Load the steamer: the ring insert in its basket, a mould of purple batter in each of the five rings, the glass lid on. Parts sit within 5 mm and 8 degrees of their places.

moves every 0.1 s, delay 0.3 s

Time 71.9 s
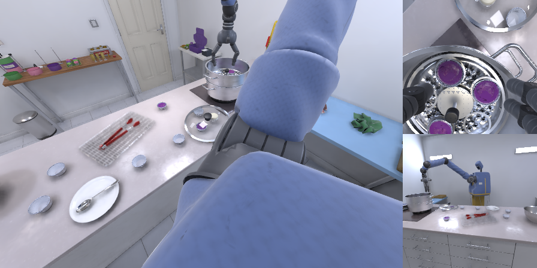C548 R530583483501600500401500513099t500438677i515559678m485559678e574464382 E438548

R445498490500508501500
R445499490500508501500e473507516
R444499490500509501500e471506516
R444499490500509501500e470507516
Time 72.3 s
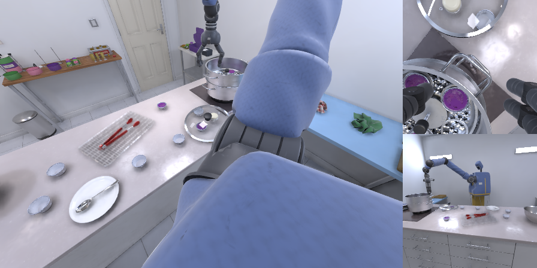C548 R507583480501600500403501526099t500438677i515559678m485559678e566466388 E438548

R445500491500509501500e469508515
R447504491500509501500e467509515
R447508490500509501500
R448514490501508501500
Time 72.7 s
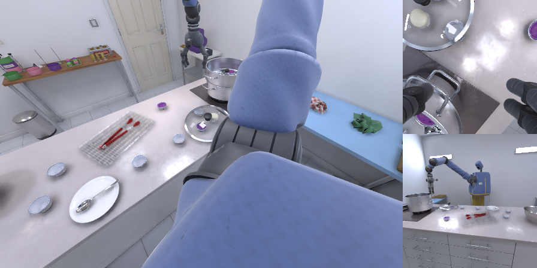C548 R483583476501600500408501539099t500439677i515559678m485559678e553467393 E438548

R449519491501508501500
R452524491500509502500
R453528491500509502500
R455530492500509501500
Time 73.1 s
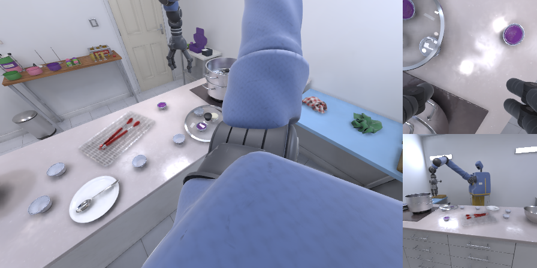C548 R458591473501600500414501552099t500439677i515559678m485559678e539470398 E438548

R455530492501509501500
R456531492501508501500
R459532492501508501500
R465536493500508502500
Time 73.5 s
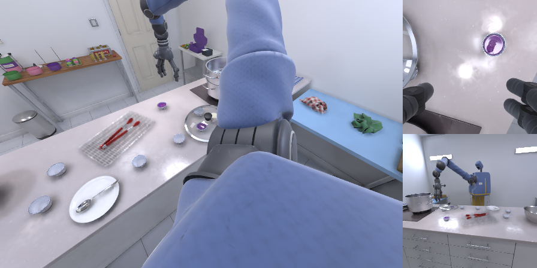C548 R441602470501600500421501562099t500439677i515559678m485559678e524477404 E438548

R471540494500506502500
R480543496501503501500
R487543497501501501500
R494543497e484526509
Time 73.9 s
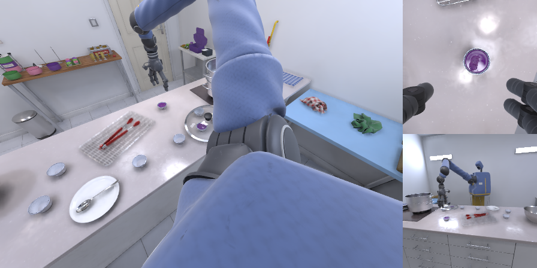C548 R426618468501600499429501570099t500439677i515559678m485559678e511487409 E438548

R499541498
R501532499
R501522499
R501510499
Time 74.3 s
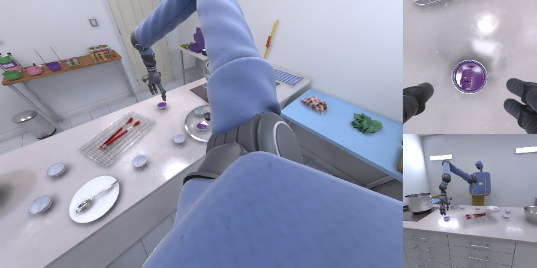C548 R422639467501600500430501571099t500439677i515559678m485559678e504496412 E438548

hold
hold
hold
hold
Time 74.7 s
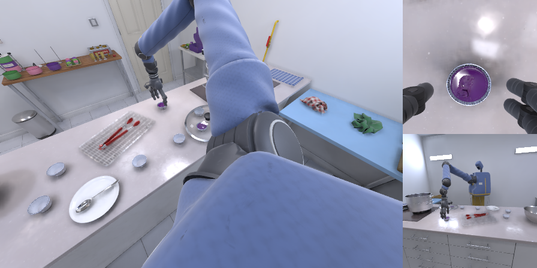C548 R422643467500600500429500571099t500439677i515559678m485559678e503499413 E438548

R500503498t500506500i500496500m500495500
R500509496
R501515495i500496500m500495500
R501518495i500496500m500495500
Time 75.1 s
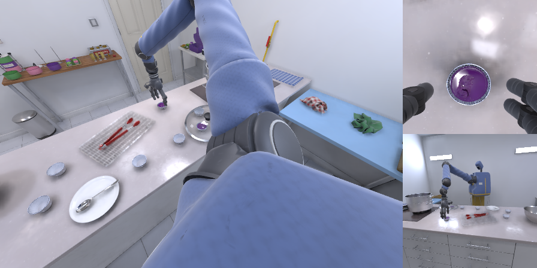C548 R422644467500600500429500571097t500440677i515559678m485559678e503500413 E438548

R502517496i500496500m500495500
R501512498t500501500i500495500m500495500
R501505498t500504500i500495500m500495500
Ri500495500m500495500
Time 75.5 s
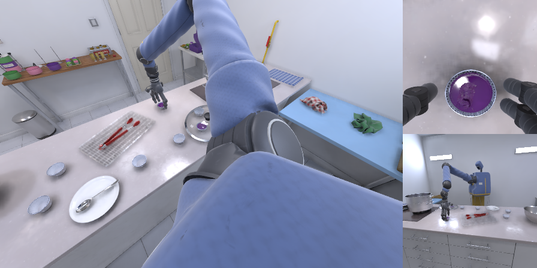C548 R422652466500600500429500571087t500444677i515554678m485552678e502503414 E438548

Rt500504500i500495500m500495500
Rt500504500i500495500m500495500
R500498499t500504500i500495500m500495500
Rt500505500i500495500m500495500
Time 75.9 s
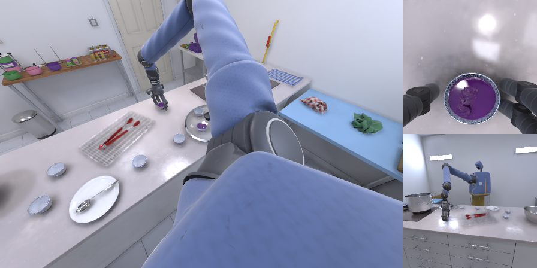C548 R422653466500600500429500571077t500448677i515548678m485547678e502504415 E438548

Rt500505500i500495500m500495500
Rt500505500i500495500m500495500
Rt500499500i500494500m500500499
R501497498i500494500
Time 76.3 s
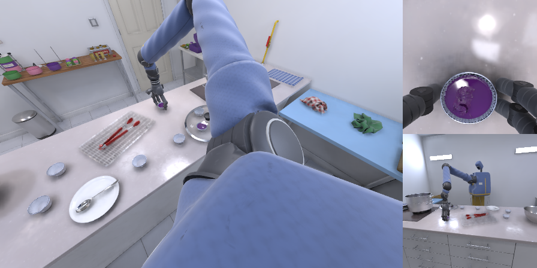C548 R422653466500600500429500571068t500453677i515543678m485542678e501504415 E438548

R501491498i500494500
R500482499t500503499i500499499m500499500
R500468499t500507499i500499499m500497500
R500457498t500510499i500495499m500494500
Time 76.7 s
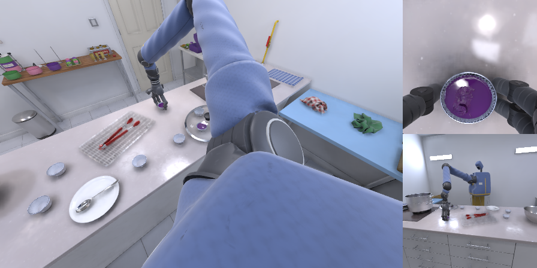C548 R422651466500600500429500571066t500451677i515537679m485542677e502504414 E438548

R501449498t500509499i500494499
R500447499i500493499m500493500
R500448499t500508499m500493499
R500453499
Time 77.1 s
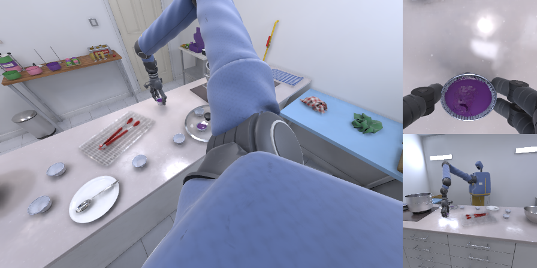C548 R422634466499600500429499571064t500454677i515538678m485543678e506496412 E438548

R500464499
R500476499
R501487499
hold
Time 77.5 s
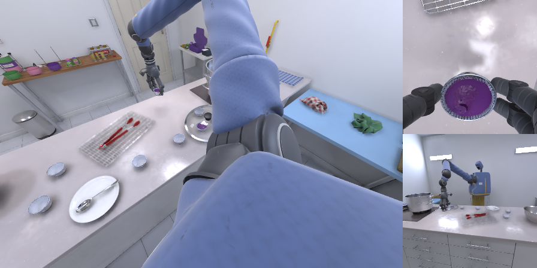C548 R422617466499600500429499571064t500454677i515537678m485542678e509487409 E438548

hold
hold
R507494501500497500500
R515488505500494500500
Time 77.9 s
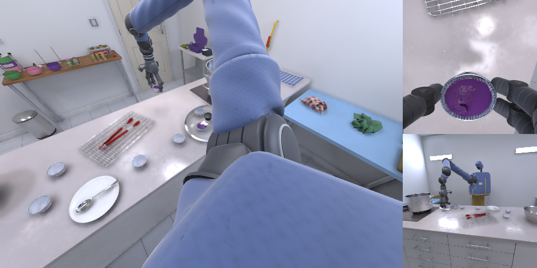C548 R422615466500600500429500571064t500454677i515537678m485542678e509485408 E438548

R526481512501490501500e514491497
R535475516501486501500e520488495
R541471519501483501500
R544470521501482500500
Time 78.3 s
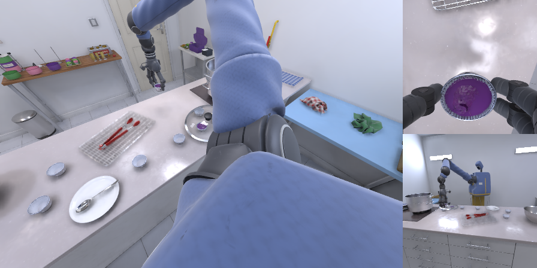C548 R430611470499600501422499562064t500454677i515537678m485542678e514482407 E438548

R544469522501481500500
R544469521501481500500
R544469521502482500500
R544470521502482499500
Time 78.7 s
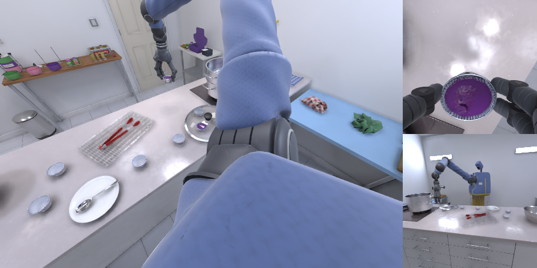C548 R445600478497600501409497542064t500454677i515537678m485542678e526476403 E438548

R545470521502482499500
R545471522502481500500
R547475522502481500500e507490493
R548480523502482499500
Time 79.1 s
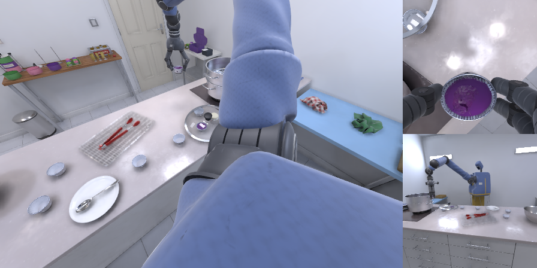C548 R466587489495600503401495513064t500454677i515537678m485542678e536469398 E438548

R549484524502482499500
R549489525502482499500
R551494524502482500500
R551497524503482500500
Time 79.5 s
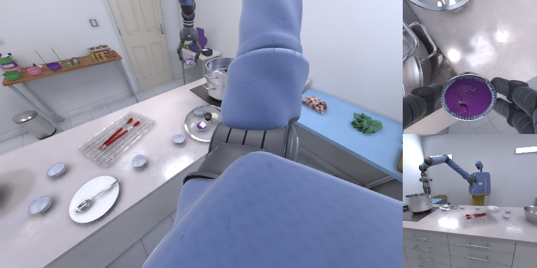C548 R484580499494600504401494489064t500454677i515537678m485542678e541465394 E438548

R551498524503481499500
R550497524503481499500
R550497524503482499500
R550498524503483499500
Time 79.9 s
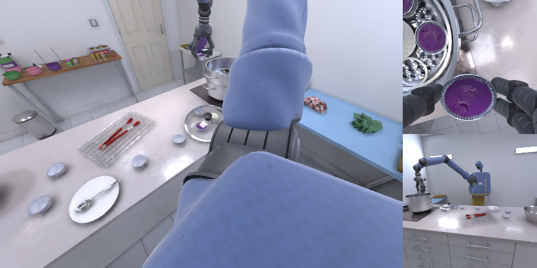C548 R505580510492600505408495462064t500454677i515537678m485542678e545466394 E438548

R547503522503484499500
R541509519502486500500
R527514512502492500500
R513514505
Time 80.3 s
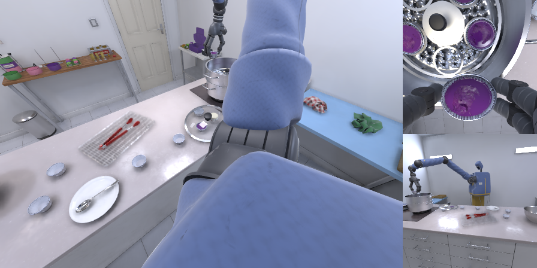C548 R525580521491599506420497439064t500454677i515537678m485542678e547470397 E438548

R504509499
hold
hold
R500497498
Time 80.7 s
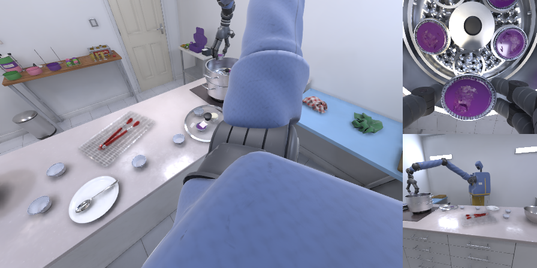C548 R533587524491599507425497434064t500454677i515537678m485542678e549475399 E438548

hold
hold
hold
R500505497
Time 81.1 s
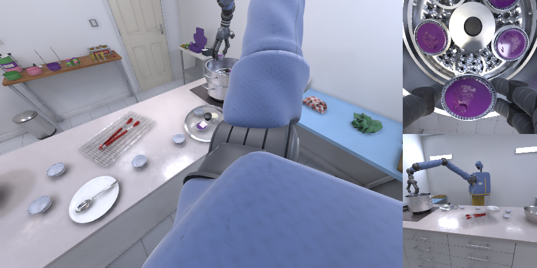C548 R533586524491599507425498434064t500454677i515537678m485542678e549475399 E438548

R501514497
R501527497
R501536497
R501540497
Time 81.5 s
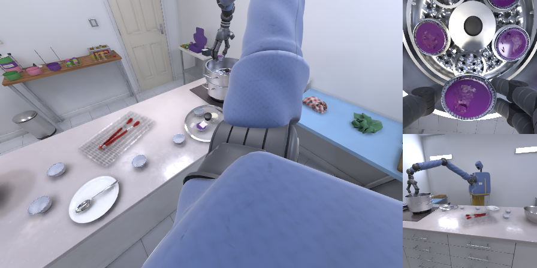C548 R533591524491599507425498434064t500454677i515537678m485542678e550476400 E438548

R500536498e499525514
R500528498
R500519497
R500514497
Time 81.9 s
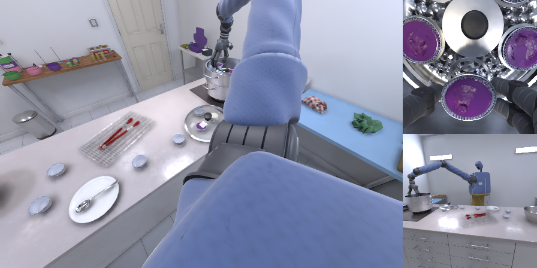C548 R533608524491599507425498434064t500454677i515537678m485542678e552483403 E438548

R501512497
R501507498
hold
hold
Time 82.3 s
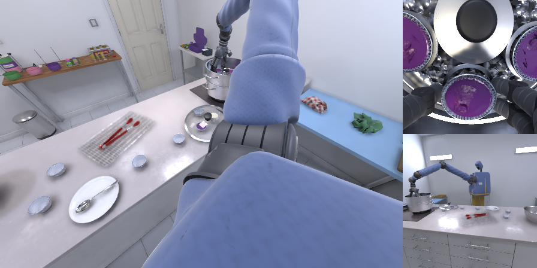C548 R533614524491599507425498434064t500454677i515537678m485542678e553487405 E438548

Rt500504500i500497500m500496500
Rt500501500i500500501m500500501
Rt500499500i500502500m500502500
Rt500497500i500503501m500503500
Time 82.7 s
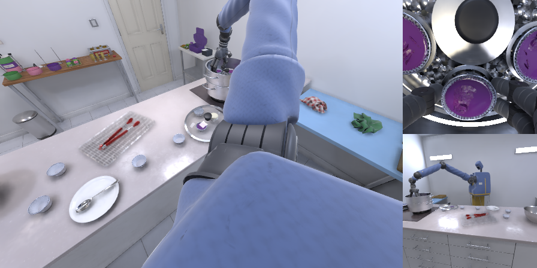C548 R533614524490599507425497434064t500454677i515537677m485542678e553488406 E438548

R500502498t500496500i500504501m500504500
Rt500492500i500514501m500508500
Rt500490500i500521501m500509500
Rt500494500i500516500
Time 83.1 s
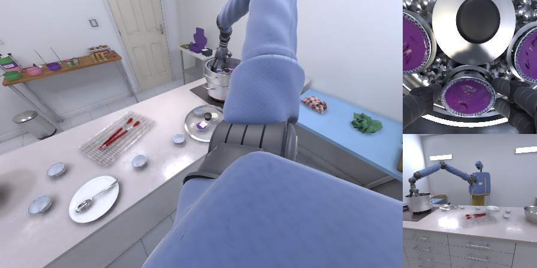C548 R533614524490599507425497434069t500450677i515538677m485545678e553488406 E438548

Rt500499500i500506500
hold
Ri500498500
hold
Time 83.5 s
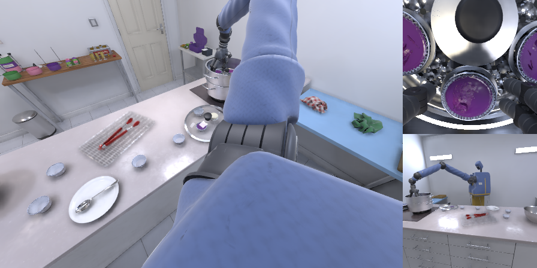C548 R533615524491599507425498434090t500442677i515556678m485553678e553488405 E438548

Ri500499500
hold
R501493498
R501485498
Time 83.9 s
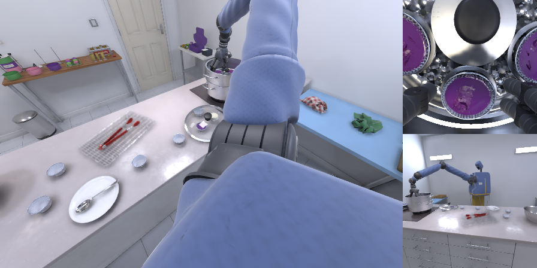C548 R533615524491599507425498434088t500443677i515555678m485554678e553487405 E438548

R500472498
R499459498
R499449497
R500445496
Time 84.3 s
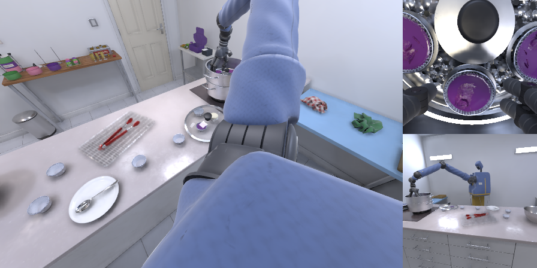C548 R533607524491599507425498434088t500443677i515555678m485554678e553485404 E438548

R498450487500499499500
R494462471500499498500
R491477455500499498500
R490489447500499498500
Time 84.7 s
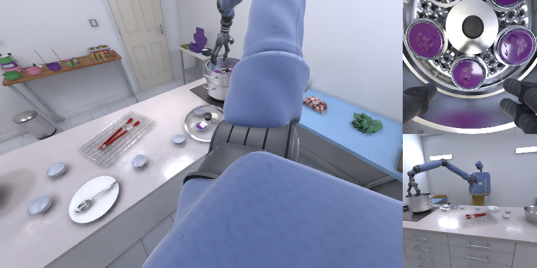C548 R533589522491599508425498434088t500443677i515555678m485554678e551473398 E438548

R489496444e516476476
R489499444500499498500
R488499444500499498500
R487500443500499498500
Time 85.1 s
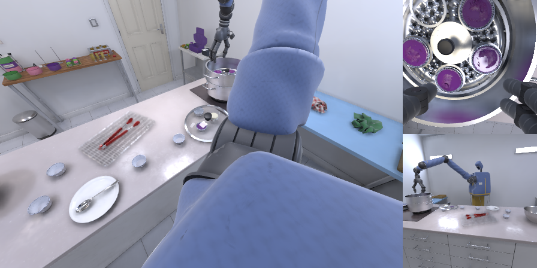C548 R528583502494599509426501433088t500443677i515555678m485554678e559459385 E438548

R488500443
R488499443500499499500e528498483
R488499444500499499500e540511489
R488499444499499498500e542517493
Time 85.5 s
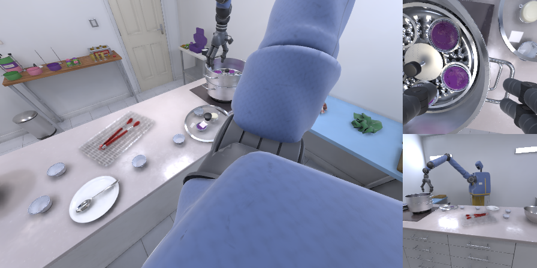C548 R523583479497599511427505432088t500443677i515555678m485554678e567449372 E438548

R488500444499499498500e537518495
R487501444499499498500e535521497
R486504444499499498500e527516497
R487510446499499498500
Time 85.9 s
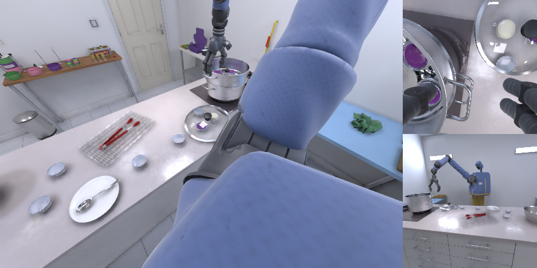C548 R518583457499599512428507431088t500444677i515555678m485554678e584453365 E438548

R488520449500499498500
R489529454500499498500
R491538461
R493544468499499499500
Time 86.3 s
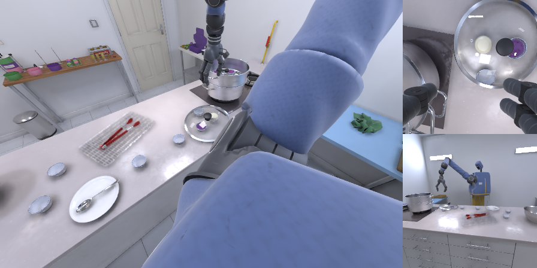C548 R513588435502599513429510430088t500444677i515555678m485554678e592457362 E438548

R494547474500499499500
R496547478500499498500e491522528
R497546482500499499500e490524528
R498545487
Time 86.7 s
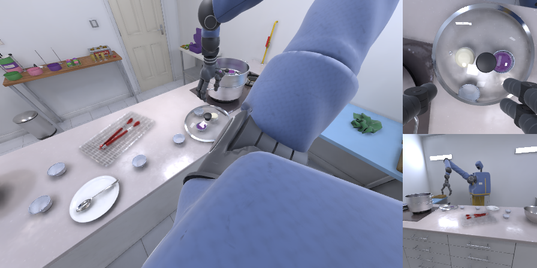C548 R509609420504599513431512429088t500444677i515555678m485554678e592464370 E438548

R499538493
R501528497
R501516498
hold
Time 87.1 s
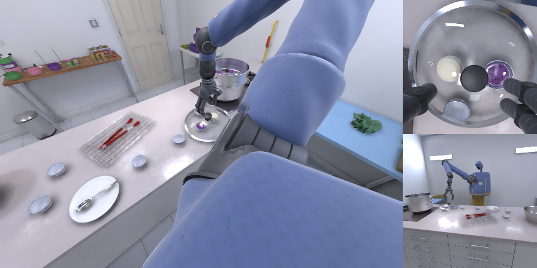C548 R509627416505599513431513429088t500444677i515555678m485554678e588474381 E438548

R500499498
hold
hold
R501504500t500504500i500495500m500495500
